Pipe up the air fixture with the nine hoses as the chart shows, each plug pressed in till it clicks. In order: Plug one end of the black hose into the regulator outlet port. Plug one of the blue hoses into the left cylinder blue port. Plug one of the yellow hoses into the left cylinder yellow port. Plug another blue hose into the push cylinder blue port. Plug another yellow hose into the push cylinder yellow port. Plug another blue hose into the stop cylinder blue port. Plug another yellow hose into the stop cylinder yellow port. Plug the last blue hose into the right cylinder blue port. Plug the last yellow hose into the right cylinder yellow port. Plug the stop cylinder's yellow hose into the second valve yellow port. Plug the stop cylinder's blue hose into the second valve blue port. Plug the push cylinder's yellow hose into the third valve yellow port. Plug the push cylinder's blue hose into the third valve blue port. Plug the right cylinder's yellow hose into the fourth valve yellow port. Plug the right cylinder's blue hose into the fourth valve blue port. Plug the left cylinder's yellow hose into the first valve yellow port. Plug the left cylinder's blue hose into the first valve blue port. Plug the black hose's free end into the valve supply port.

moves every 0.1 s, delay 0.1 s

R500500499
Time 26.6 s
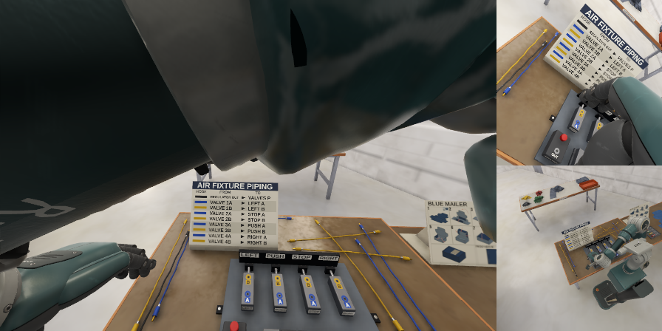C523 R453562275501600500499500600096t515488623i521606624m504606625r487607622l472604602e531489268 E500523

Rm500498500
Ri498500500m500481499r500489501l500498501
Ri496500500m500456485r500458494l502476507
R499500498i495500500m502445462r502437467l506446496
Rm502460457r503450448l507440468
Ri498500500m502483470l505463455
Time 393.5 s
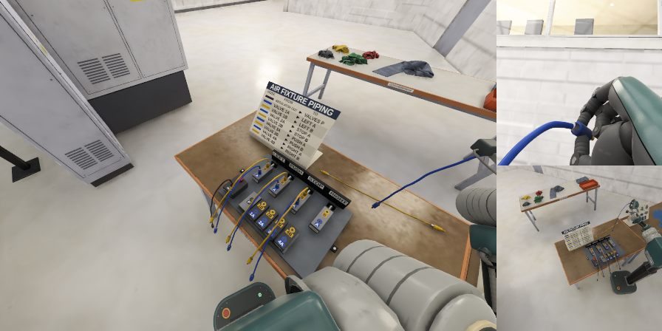C551 R657556296585533540546416471000t513536604i519558608m506544567r490540561l480537557e593604212 E477550

hold
hold
hold
hold
hold
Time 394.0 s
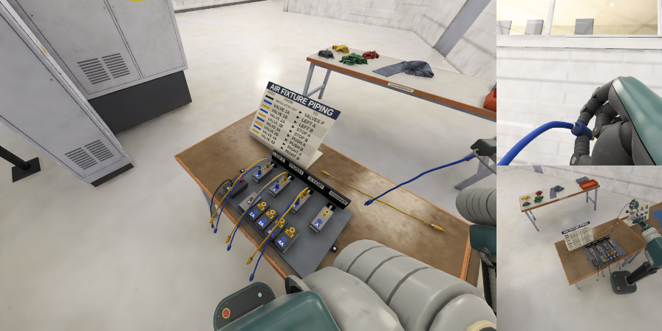C551 R657556296585533540546416471000t513536604i519558608m506544567r490540561l480537557e593604212 E477550

hold
hold
hold
hold
hold
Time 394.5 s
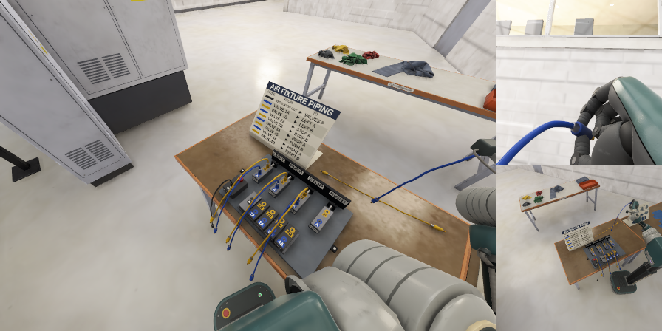C551 R657556296585533540546416471000t513536604i519558608m506544567r490540561l480537557e593604212 E477550

hold
hold
hold
hold
hold
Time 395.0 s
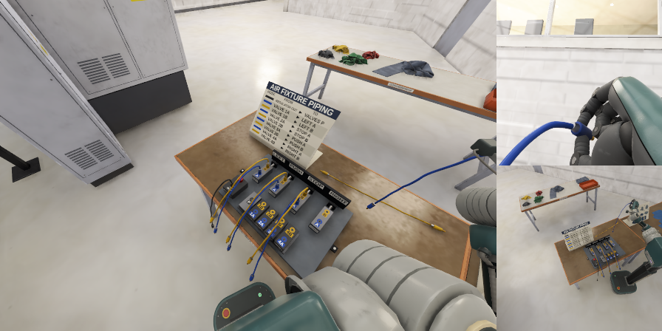C551 R657556296585533540546416471000t513536604i519558608m506544567r490540561l480537557e593604212 E477550

hold
hold
hold
hold
hold
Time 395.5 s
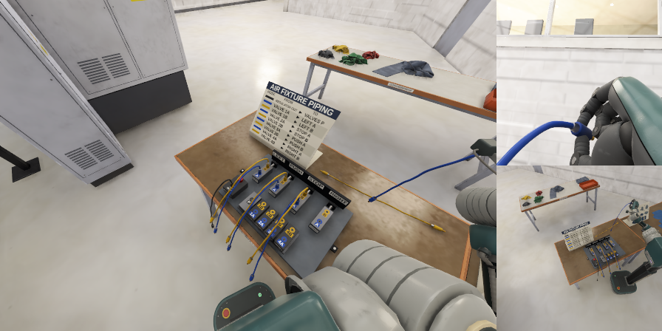C551 R657556296585533540546416471000t513536604i519558608m506544567r490540561l480537557e593604212 E477550

hold
hold
hold
hold
hold
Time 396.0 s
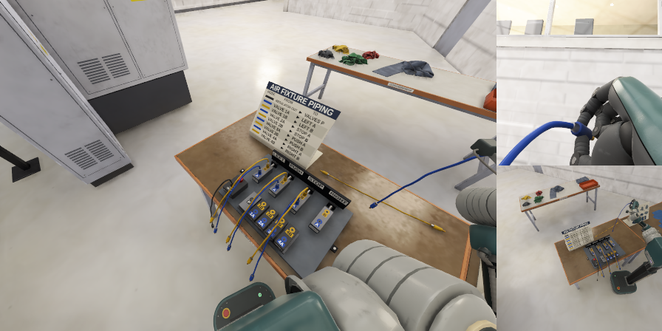C551 R657556296585533540546416471000t513536604i519558608m506544567r490540561l480537557e593604212 E477550

hold
hold
hold
hold
hold
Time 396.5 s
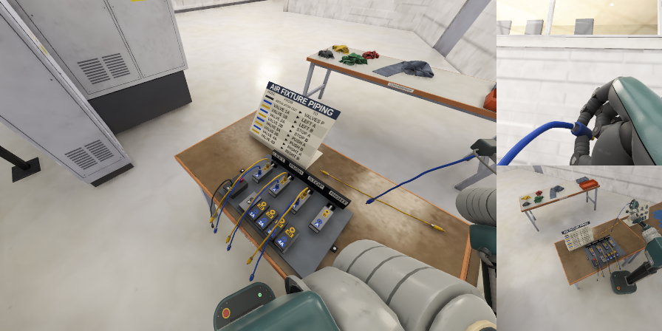C551 R657556296585533540546416471000t513536604i519558608m506544567r490540561l480537557e593604212 E477550

hold
hold
R498500502
R497500504 B499500499
R496499506 B497500497
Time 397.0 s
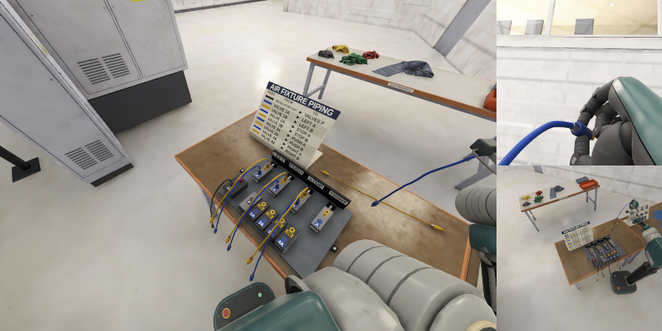C551 R657556296585533540546416471000t513536604i519558608m506544567r490540561l480537557e593604212 E477550

R495499508500499501500 B495501496
R494499510 B494501495
R493499512500499500500 B493501495
R492499515500498500500e508498510 B492501493
R492500518500498500500e509497511 B491501492
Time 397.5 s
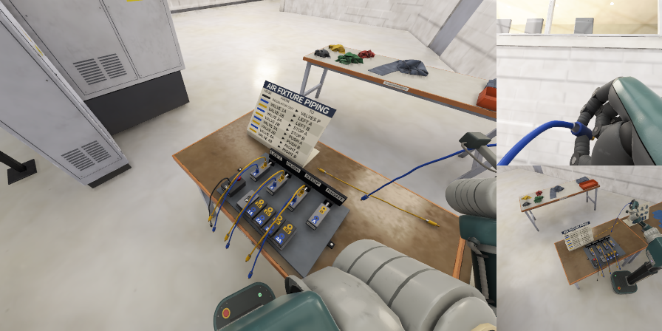C551 R654556301585533542546416472000t513536604i519558608m506544567r490540561l480537557e595605217 E477550

R490500520500498500500e509498515 B490501491
R489499522500498500500e509499518 B488502491
R488499523500498500500e509498519 B487502489
R487499524500498500500e510497520 B486502488
R487499525500497500500e509497522 B486502488
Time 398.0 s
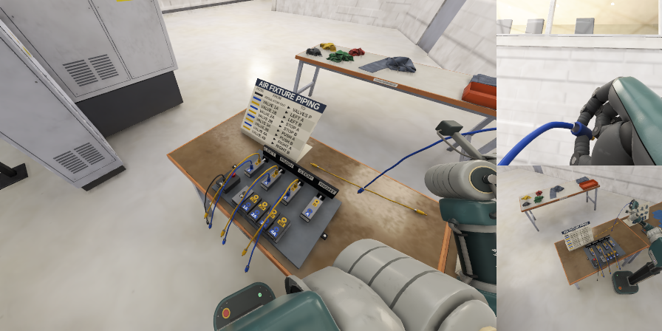C551 R649556313583533545547416474000t513536604i519558608m506544567r490540561l480537557e599604225 E477550

R487500527500497500500e509497523 B485502488
R485499529500497500500e510495524 B484502487
R484499529500497500500e509494525 B484502486
R484499528500497500500e508494525 B484502486
R483499529500497500500e508493526 B483502486
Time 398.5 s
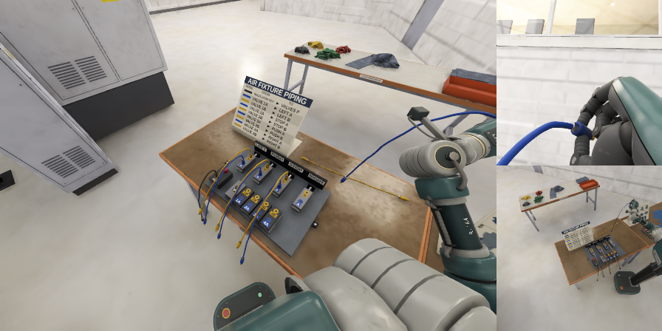C551 R642556328581533549549416477000t513536604i519558608m506544567r490540561l480537557e604601238 E477550

R483499529500497500500e508492526 B483503486
R483499528500497500500e507491526 B483503486
R482499527500497500500e505491525 B484502486
R482499527500497500500e505489525 B484502487
R484500527500497500500 B484502487
